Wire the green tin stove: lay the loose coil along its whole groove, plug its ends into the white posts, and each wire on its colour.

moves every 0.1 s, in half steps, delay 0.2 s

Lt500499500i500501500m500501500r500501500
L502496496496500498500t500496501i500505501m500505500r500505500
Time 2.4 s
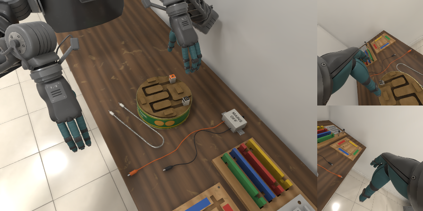C553 R451629329500600499549499413096t515488623i521606624m504606625r487607622e362628366 L520631395500600500451500587096t515512623i521394624m504394625r487393622e550642471

L506488491492500496500i500506501e509484506
L511478482486500491500t500492501i500507501m500505500r500505500e518470514
L517466473478500487500i500506500m500505500r500505500e525454521
L522454462470500483500t500494500i500505500m500505500r500505500e524458522
L526448454463500480500t500496500i500504500m500505500r500505500e515476517
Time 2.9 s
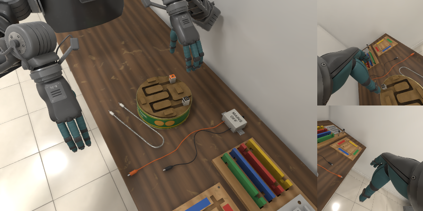C553 R451629329500600499549499413096t515488623i521606624m504606625r487607622e362628366 L522628392505600493451508587089t515505624i521402626m504399625r488399622e552640472

L502498499500500500500t500496500i500505500m500505500r500505500
Lt500495500i500505500m500505500r500505500
Lt500495500i500504500m500505500r500505500
Lt500495500i500505500m500505500r500505500
Lt500495500i500505500m500505500r500505500
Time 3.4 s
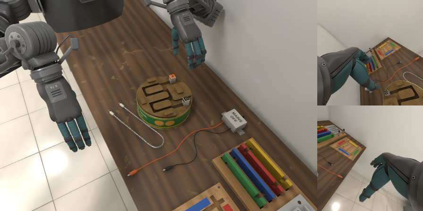C553 R451629329500600499549499413096t515488623i521606624m504606625r487607622e362628366 L523626390507599489451513586072t515497624i521411625m504408625r488408622e554636473

Lt500495500i500505500m500505500r500505500
Lt500496500i500505500m500505500r500505500
Lt500496500i500505500m500505500r500505500
Lt500496500i500505500m500505500r500505500
Lt500496500i500505500m500505500r500505500
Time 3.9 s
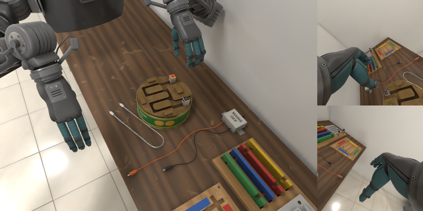C553 R451629329500600499549499413096t515488623i521606624m504606625r487607622e362628366 L523626390507599489451513586059t515491624i521418625m504415625r488415622e554636473

Lt500496500i500505500m500505500r500505500
Lt500496500i500505500m500505500r500505500
Lt500496500i500505500m500505500r500505500
Lt500496500i500505500m500505500r500505500
Lt500496500i500505500m500505500r500505500
